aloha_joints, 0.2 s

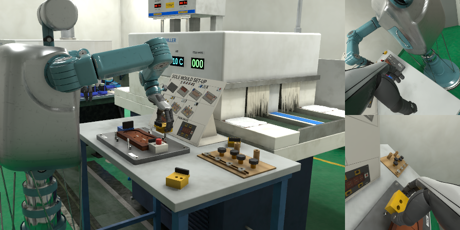R joints 112 15 -118 95 93 -101 165, 475 -159 85, 0 0 -100, 0 -100 0, 47, tips 15 16 124, 21 78 125, 4 79 125. L joints 94 90 -82 122 127 -80 -71, 315 321 153, 0 0 -100, 18 98 0, 68, tips 15 -5 125, 21 -88 125, 4 -88 125. Torso joints 292. Base. Camera -230 -1279 442, 54 81 -23, 83 -55 1
[1.636, 1.576, -1.437, 2.125, 2.209, -1.391, -1.241, 0.71, 0.015, -0.005, 0.125, 0.021, -0.088, 0.125, 0.004, -0.088, 0.125, 1.956, 0.257, -2.059, 1.652, 1.628, -1.761, 2.879, 0.49, 0.015, 0.016, 0.124, 0.021, 0.078, 0.125, 0.004, 0.079, 0.125, 0.292, 0.000, 0.000, 0.000]

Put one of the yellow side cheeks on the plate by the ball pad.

[1.636, 1.577, -1.437, 2.126, 2.209, -1.391, -1.242, 0.71, 0.015, -0.004, 0.125, 0.021, -0.089, 0.125, 0.004, -0.088, 0.125, 1.946, 0.255, -2.063, 1.650, 1.620, -1.755, 2.883, 0.34, 0.016, 0.029, 0.122, 0.021, 0.069, 0.124, 0.004, 0.074, 0.124, 0.292, 0.000, 0.000, 0.000]
